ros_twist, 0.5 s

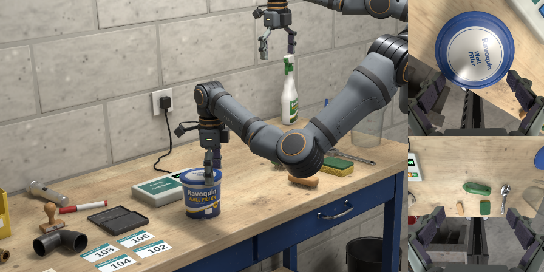R 626 33 1251, -1 0 -100, 0 -100 0, 106. L 469 438 1008, 0 0 -100, 65 -76 0, 106. Camera -772 1432 1643, 75 -58 -31, -63 -78 -5

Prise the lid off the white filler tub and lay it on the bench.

right_twist: {linear: {x: -0.001, y: 0.000, z: 0.000}, angular: {x: 0.00, y: 0.00, z: 0.00}}
right_gripper: {position: 0.106}
left_twist: {linear: {x: 0.002, y: 0.000, z: -0.001}, angular: {x: 0.00, y: 0.01, z: 0.00}}
left_gripper: {position: 0.096}
